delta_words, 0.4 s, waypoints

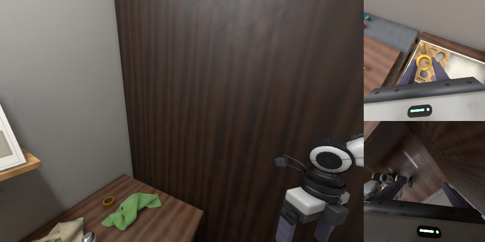R 313 397 252, 0 100 0, 97 0 25, 128. L -752 390 -358, -57 82 -2, -3 0 100, 49. Base. Head -14 14. Camera 1355, 0 25 97, 100 0 0

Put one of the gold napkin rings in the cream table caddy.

R right 0 L left 58 down 2 near 4 ccw 6 close 19 B500500500
